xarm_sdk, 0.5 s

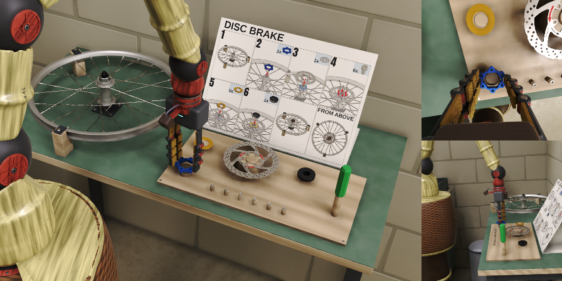R 438 -267 42, 0 0 -100, -44 -90 0, 47. Base. Camera -619 -385 969, 78 4 -63, 9 -99 4
arm.set_servo_cartesian([437.9, -267.3, 41.7, 180.0, 0.1, -26.0])
arm.set_gripper_position(301)
base.move(0.0, 0.0, 0.0)

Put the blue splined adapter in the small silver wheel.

arm.set_servo_cartesian([480.0, -223.3, 112.5, 180.0, -0.1, -30.1])
arm.set_gripper_position(218)
base.move(0.1, 0.1, 0.0)
